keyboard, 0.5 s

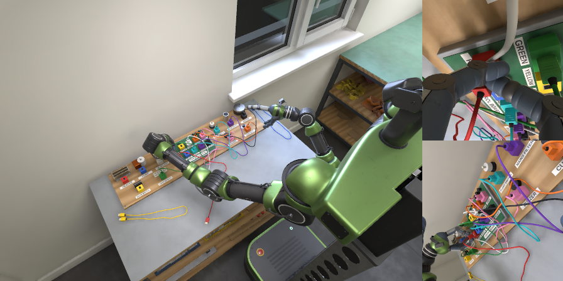R 219 969 891, -69 63 36, 64 76 -11, 126, tips 0 -75 146, 12 74 146, -12 74 146. L -201 1131 771, 36 93 3, -13 1 99, 0, tips 0 1 139, 12 6 140, -12 -21 148. Base. Camera 1995, -1 79 61, 100 2 0

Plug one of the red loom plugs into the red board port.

L> a1 f1 w1 k5 l2
